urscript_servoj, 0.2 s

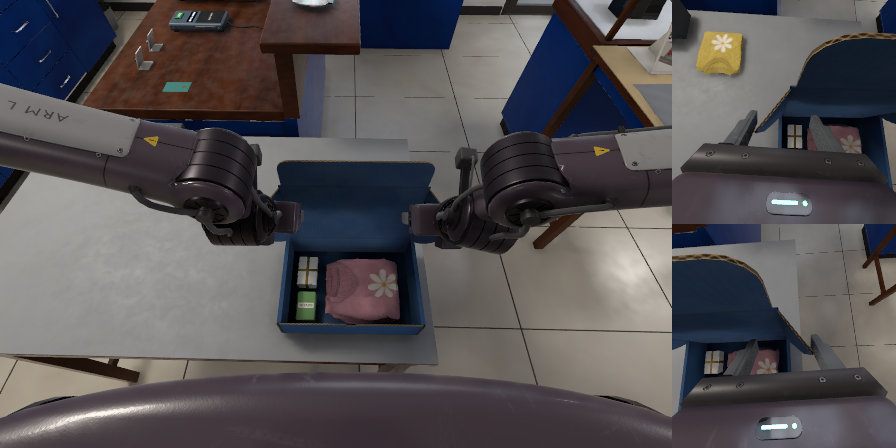R joints 112 50 -125 135 -60 -37 -13, 449 -174 231, 58 1 -82, 2 -100 0, 76. L joints 110 34 -121 130 -63 -35 -3, 456 109 231, 58 -4 -81, -7 -100 0, 76. Torso joints 839. Base. Head 0 57. Camera 125 0 717, 54 0 -84, 0 -100 0
servoj([1.9510, 0.8653, -2.1802, 2.3512, -1.0444, -0.6484, -0.2322]) # right
rq_move(80) # right
servoj([1.9266, 0.5866, -2.1195, 2.2662, -1.0931, -0.6060, -0.0539]) # left
rq_move(80) # left
set_torso([0.839])
set_base([0.000, 0.000, 0.0000])
set_head([-0.0014, 0.9996])

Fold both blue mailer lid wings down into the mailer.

servoj([1.9518, 0.8729, -2.1798, 2.3518, -1.0354, -0.6454, -0.2535]) # right
servoj([1.9123, 0.6041, -2.1078, 2.2648, -1.0865, -0.6103, -0.0836]) # left
set_base([0.000, 0.000, -0.0001])
